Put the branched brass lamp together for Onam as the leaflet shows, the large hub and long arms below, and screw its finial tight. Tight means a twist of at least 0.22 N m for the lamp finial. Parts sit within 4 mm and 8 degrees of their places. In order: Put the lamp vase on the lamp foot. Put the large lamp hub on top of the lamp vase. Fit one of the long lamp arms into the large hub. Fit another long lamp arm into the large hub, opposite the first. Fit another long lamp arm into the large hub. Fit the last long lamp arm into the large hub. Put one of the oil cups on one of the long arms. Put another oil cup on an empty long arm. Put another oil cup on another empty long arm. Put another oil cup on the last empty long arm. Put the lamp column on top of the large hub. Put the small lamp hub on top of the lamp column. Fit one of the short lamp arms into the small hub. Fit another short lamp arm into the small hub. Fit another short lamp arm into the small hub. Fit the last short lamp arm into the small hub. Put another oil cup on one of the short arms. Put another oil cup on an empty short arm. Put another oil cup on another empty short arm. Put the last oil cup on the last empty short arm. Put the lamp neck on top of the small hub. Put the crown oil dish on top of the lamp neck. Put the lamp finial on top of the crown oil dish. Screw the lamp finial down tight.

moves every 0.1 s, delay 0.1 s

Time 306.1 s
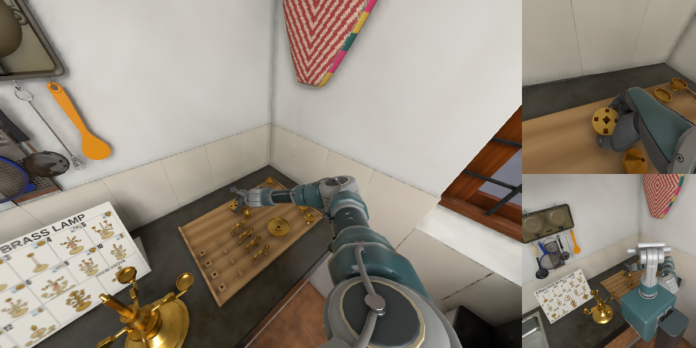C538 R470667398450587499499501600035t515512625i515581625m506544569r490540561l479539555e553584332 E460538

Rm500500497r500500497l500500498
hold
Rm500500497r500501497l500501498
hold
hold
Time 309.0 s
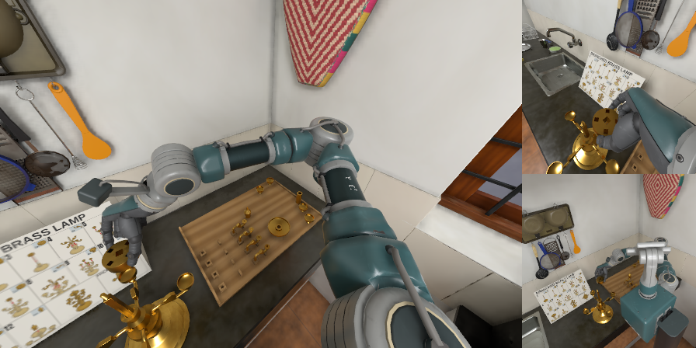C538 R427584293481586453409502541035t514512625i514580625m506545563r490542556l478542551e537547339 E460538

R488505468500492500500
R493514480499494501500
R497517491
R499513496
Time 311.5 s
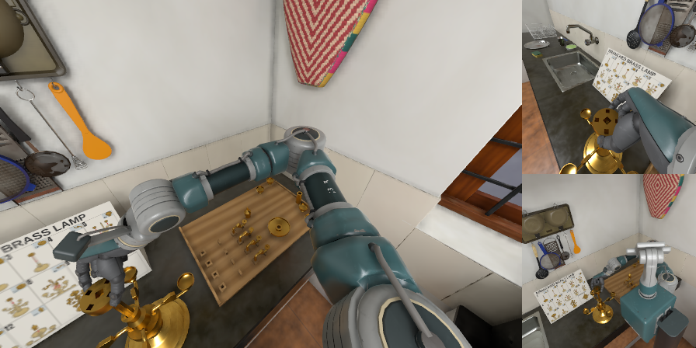C538 R423597281484585450405501532035t512512624i514580625m506545563r490543556l478542551e524554340 E460538

R500503499e501503500
Re501501500
Rt505533493
hold
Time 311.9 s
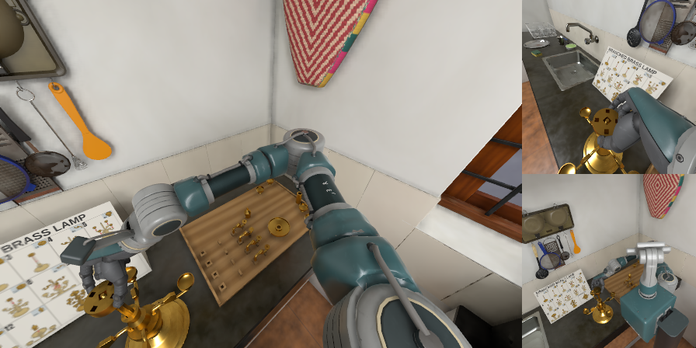C538 R422598281484585450405501532035t512512624i514580625m506545563r490543556l478542551e524554340 E460538

hold
R500505498501501499500
R499513498501502499500
R499523498
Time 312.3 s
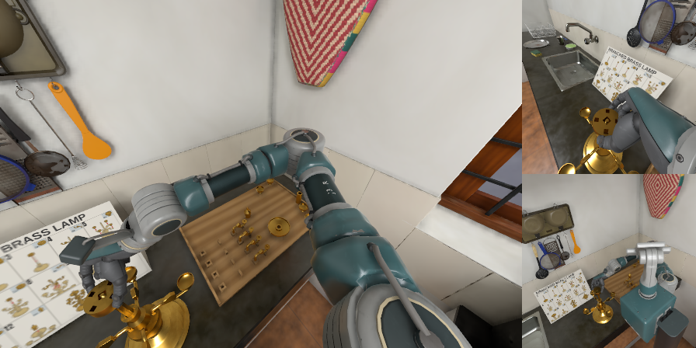C538 R422599281485586451405502533035t513512624i514580625m506545563r490543556l478542551e524555340 E460538

R499527498
R500530498
R500529498e500516499
R500525498e500512499
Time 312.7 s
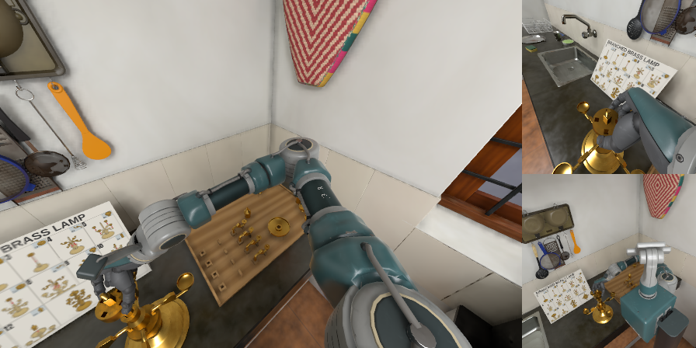C538 R422611281485586451406502533035t513512624i514580625m506545563r490543556l478542551e523563340 E460538

R500519498
R500513498
R500510498
R499506498
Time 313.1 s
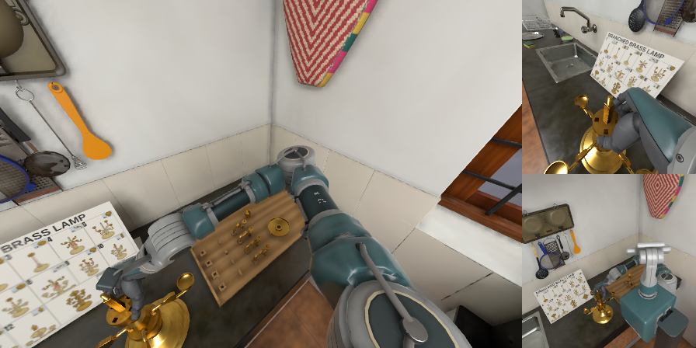C538 R423619281485586451406502533035t513512624i514580625m506545563r490543556l478542551e523567340 E460538

R500505498
hold
hold
hold
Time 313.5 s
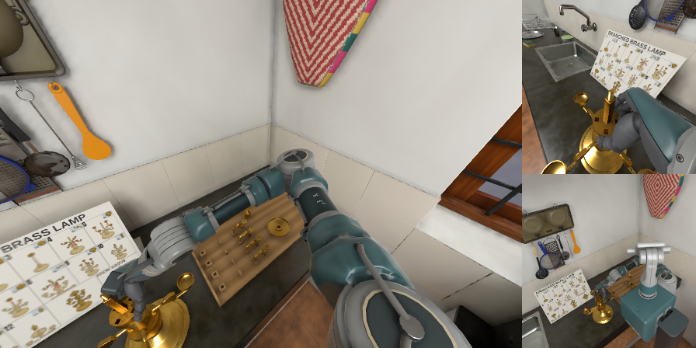C538 R423621281484586452406502533035t513512624i514580625m506545563r490543556l478542551e523568340 E460538

R499500498t501517498i502483498
Rt500501500i500500501
R499500498499500500500t500499500i500501500
Rt500499500i500502500
R500501499t500499500i500502500
Rt501498500i500503500
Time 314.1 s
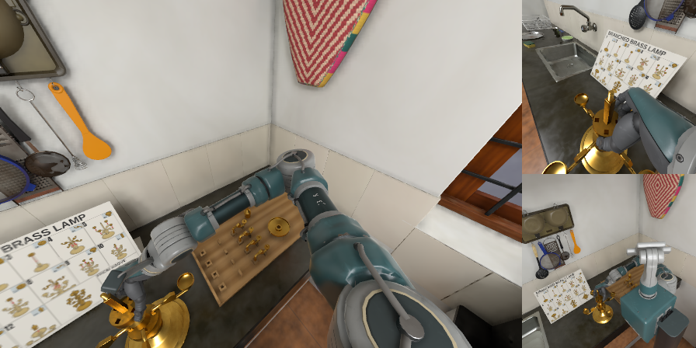C538 R422621281484586451406502533040t513509624i513583625m506545563r490543556l478542551e523568340 E460538

R501500499499501500500t502493500i501507500m500499504r500498503l500499501
R501499500t502493500m500498507r500499503l500498505
R502497503501500500500t501496500m500499509r500498507l500499504
R502495506l500499503
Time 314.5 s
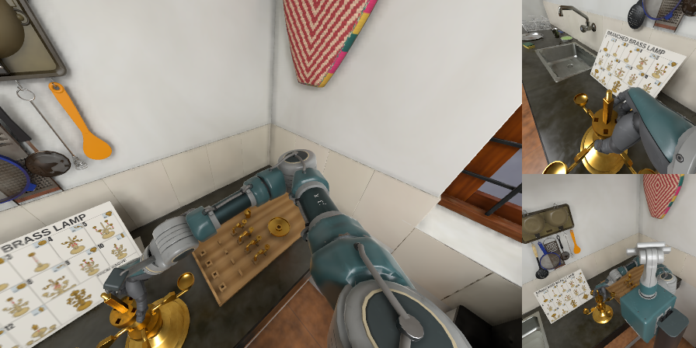C538 R423621282484585450406502534049t515502624i514589625m506543569r490542560l478540555e524568340 E460538

R504493511502500500500t500501500m500501504r500500504l500500502
R506491515m500500502r500500502
R508489519m500500502r500500502l501500502
R508488520
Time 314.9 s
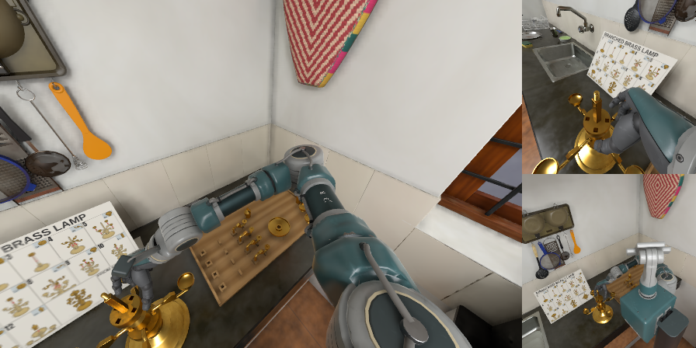C538 R425618287484586452406501534048t515503624i514590625m506543573r490541564l478540557e528565340 E460538

R506489517l500500502
R504492512r500499501
R502496506l500500501e506493500
hold
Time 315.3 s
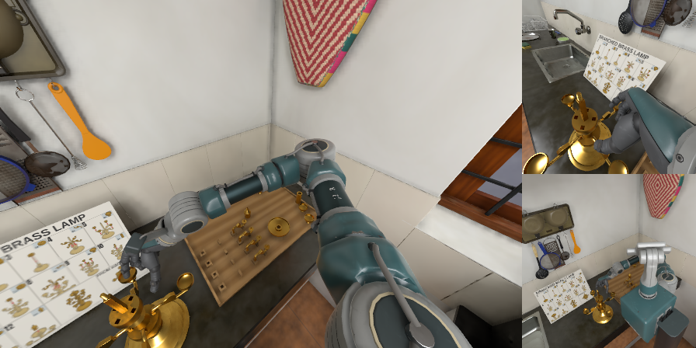C538 R427614295484586452406501534048t515503624i514590625m506543574r490540566l478540559e534560340 E460538

Rl501499501
hold
hold
R504502503501501499500t500505500i500495500
R509506511502502499500t500511500i500489500
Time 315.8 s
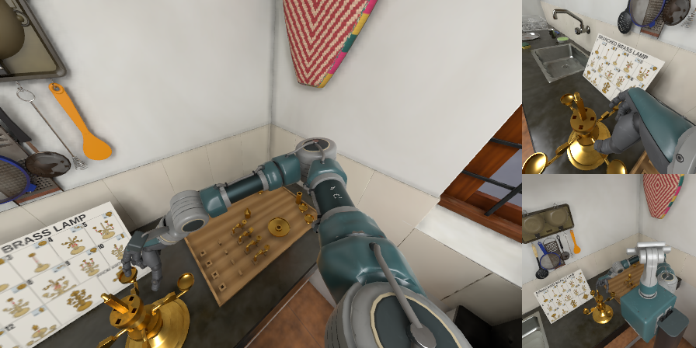C538 R427615295484586452406502534047t515504624i514589625m506543574r490540566l479539560e534560340 E460538

R517512523504504498500t500511500i500489500
R524518533506507498500t500510500i500488500
R530523541508509497500t500509500i500488500
R533526546510511496500t500509500i500494500e535502493
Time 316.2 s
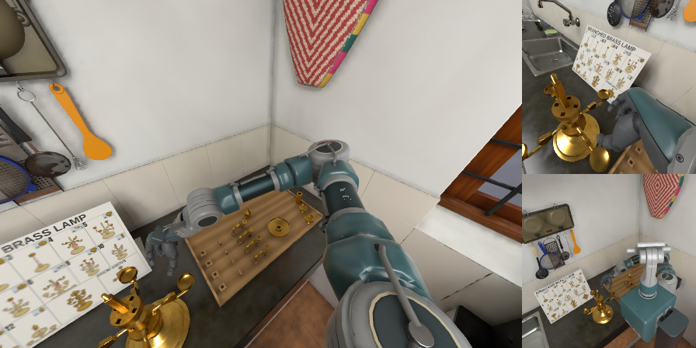C538 R435620306483589458409502541029t515515625i514576626m506543574r490540566l479539560e542561340 E460538

R533527548511512494500t500504500
R533526548511512494500t501506499i502490498m500500499r500500499l500500499
R533526547510513493500t500501500i500497500m500501500r500501500l500501500
R533526548510513493500t500503499i500496499m500501500
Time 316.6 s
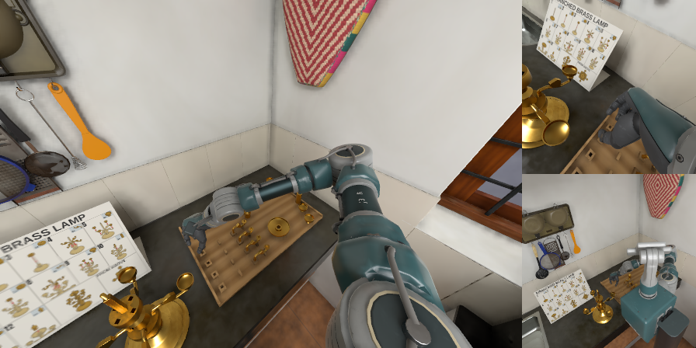C538 R450633329485596476418502557016t515524624i516566625m506543573r490540566l479539559e557563336 E460538

R532526547510512493500t501513497i501490497m500500498r500501498l500500498e515502494
R532526547510512493500t500502500i500499500m500500501r499500500l500499500
R530524544509511493500t501506499i501494499m500500499r500500499l500500499
R528522541507510493500t500494502i499508502m500500502r500499501l500500501
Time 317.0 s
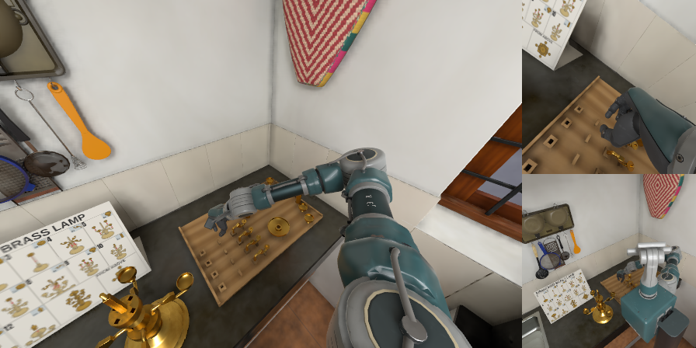C538 R462642347491599489428501569008t515530623i516562624m506544573r490541565l479539559e562563334 E460538

R525520536506508494500m500500501r500500501
R521517531505507495500t499495501
R517514524504505496500
R513511519503504497500
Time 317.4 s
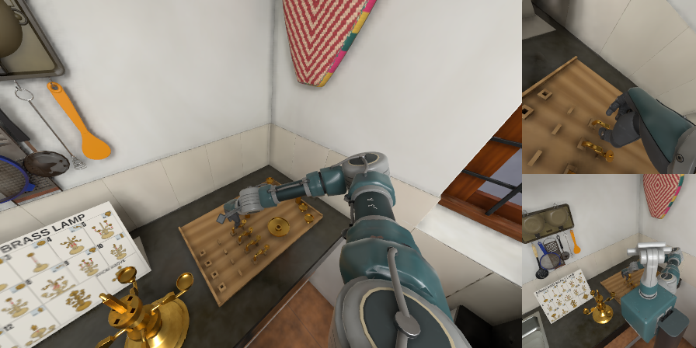C538 R473651363499600498436501577016t515525624i515568625m506544574r490540566l478539559e564566332 E460538

R508510511
R503508504
R500505499
R499502498
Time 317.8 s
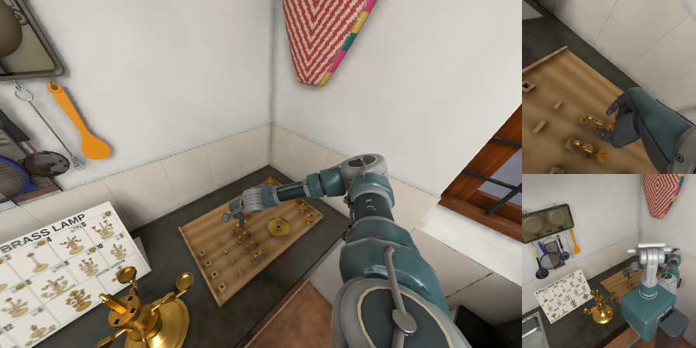C538 R476654366500600499438501578016t515525624i515568625m506544574r490540566l478539559e564567332 E460538

hold
hold
hold
R500506498501500500500t500505500i500496500e497501501
R499513498e494503502
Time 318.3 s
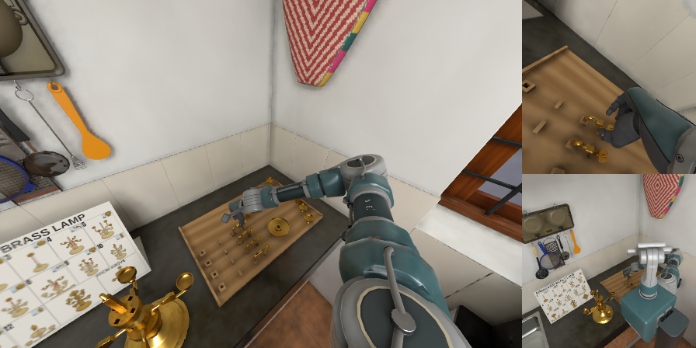C538 R476655367500600499438501578015t515526624i515568625m506544574r490540566l478539559e563568333 E460538

R499517498t500505500i500495500
R500515499t500504500i500495500
R500509498t500504500i500495500
Rt500504500i500495500
